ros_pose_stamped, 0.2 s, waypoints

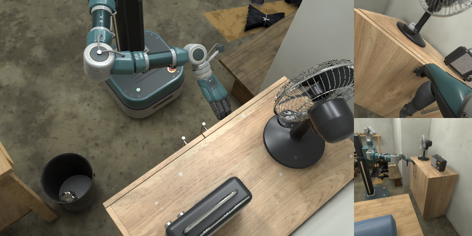R 609 -64 751, 22 0 -98, 98 0 22, 96, tips 15 -13 123, 21 106 124, 4 103 126, -13 107 122, -28 104 102. Camera 1000 -625 1973, -32 30 -90, 61 79 5
pose: {position: {x: 0.6087, y: -0.0637, z: 0.7509}, orientation: {x: 0.703, y: 0.703, z: 0.076, w: 0.078}}
gripper: {position: 0.0960}
thumb: {thumb_x: 0.0147, thumb_y: -0.0125, thumb_z: 0.1228}
index: {index_x: 0.0212, index_y: 0.1062, index_z: 0.1241}
middle: {middle_x: 0.0038, middle_y: 0.1034, middle_z: 0.1260}
ring: {ring_x: -0.0128, ring_y: 0.1067, ring_z: 0.1218}
little: {little_x: -0.0279, little_y: 0.1042, little_z: 0.1023}

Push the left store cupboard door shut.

pose: {position: {x: 0.6104, y: -0.0637, z: 0.7504}, orientation: {x: 0.703, y: 0.702, z: 0.077, w: 0.079}}
thumb: {thumb_x: 0.0147, thumb_y: -0.0127, thumb_z: 0.1233}
index: {index_x: 0.0212, index_y: 0.1063, index_z: 0.1240}
middle: {middle_x: 0.0039, middle_y: 0.1064, middle_z: 0.1254}
ring: {ring_x: -0.0128, ring_y: 0.1069, ring_z: 0.1217}
little: {little_x: -0.0280, little_y: 0.1043, little_z: 0.1023}
